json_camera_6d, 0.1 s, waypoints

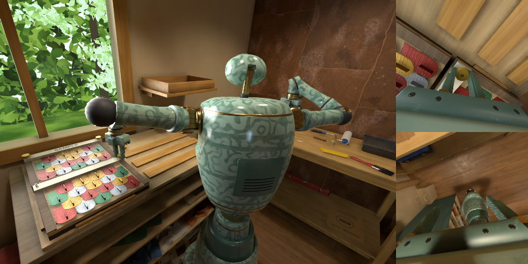R 562 -93 1126, -7 91 40, 65 34 -68, 110. L -398 120 897, -6 93 37, 93 18 -31, 28. Base. Camera 567, 6 -92 -40
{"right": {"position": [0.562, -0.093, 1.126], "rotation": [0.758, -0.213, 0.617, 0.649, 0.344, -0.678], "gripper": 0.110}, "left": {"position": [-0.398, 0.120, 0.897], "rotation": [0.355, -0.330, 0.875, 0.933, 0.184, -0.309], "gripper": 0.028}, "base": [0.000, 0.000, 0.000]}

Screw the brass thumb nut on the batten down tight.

{"right": {"position": [0.562, -0.094, 1.127], "rotation": [0.758, -0.213, 0.617, 0.649, 0.343, -0.679], "gripper": 0.110}, "left": {"position": [-0.398, 0.121, 0.900], "rotation": [0.513, -0.298, 0.805, 0.856, 0.239, -0.458], "gripper": 0.018}, "base": [0.000, 0.000, -0.001]}
